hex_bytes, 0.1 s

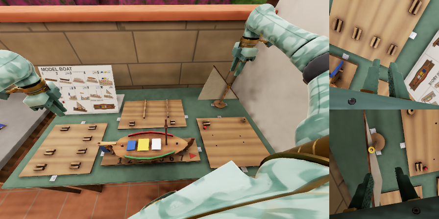R 367 298 530, 3 100 -3, 5 -3 -100, 38. L -451 368 310, 0 100 0, -25 0 97, 16. Base. Head -24 49. Camera 568, 0 75 66, 100 0 0

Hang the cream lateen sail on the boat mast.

85D7B788C800800800A71800800800800800800DAD800800800800800
